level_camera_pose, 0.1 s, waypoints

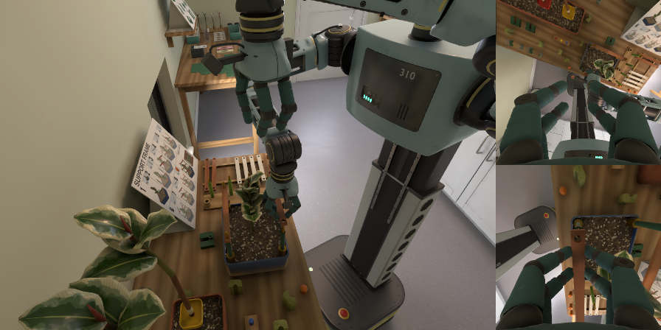R 60 599 496, 0 100 0, -99 0 -11, 11, tips 18 -14 131, 19 14 131, -19 14 131, -19 -13 131. L 14 239 398, 0 100 0, -45 0 89, 30, tips 19 23 131, 19 -23 131, -19 -23 131, -19 23 131. Base. Camera 834, -4 65 76, 100 6 0
R515650374500600500401500489011t500500500i500500500m500500500r500500500 L504560349500600500455500589030t500500500i500500500m500500500r500500500 B500500500

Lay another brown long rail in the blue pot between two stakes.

R515651374500600500401500490000t500519491i500468481m500471483r500529483 L503560349500600500455500589029t500500499
